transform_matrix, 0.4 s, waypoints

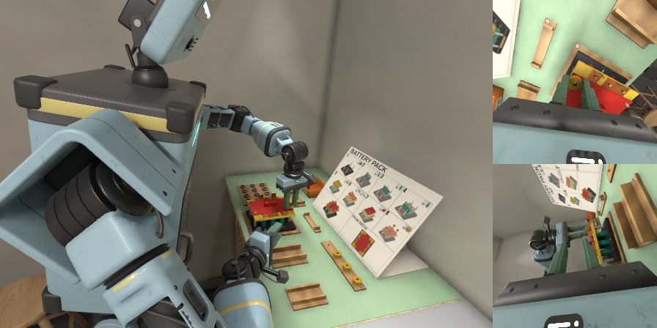R 326 70 131, 60 80 0, 0 0 -100, 28. L 416 269 98, 0 0 -100, -92 -39 1, 24. Base. Camera 183 -563 633, 7 91 -40, 100 -8 0
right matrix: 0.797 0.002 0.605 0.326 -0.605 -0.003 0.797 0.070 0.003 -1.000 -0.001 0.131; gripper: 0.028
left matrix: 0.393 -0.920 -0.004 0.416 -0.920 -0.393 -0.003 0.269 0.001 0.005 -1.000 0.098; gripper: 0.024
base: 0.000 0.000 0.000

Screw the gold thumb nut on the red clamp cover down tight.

right matrix: 0.797 0.002 0.604 0.326 -0.604 -0.003 0.797 0.070 0.003 -1.000 -0.001 0.132
left matrix: -0.464 -0.886 -0.002 0.416 -0.886 0.464 0.000 0.269 0.001 0.002 -1.000 0.098; gripper: 0.015
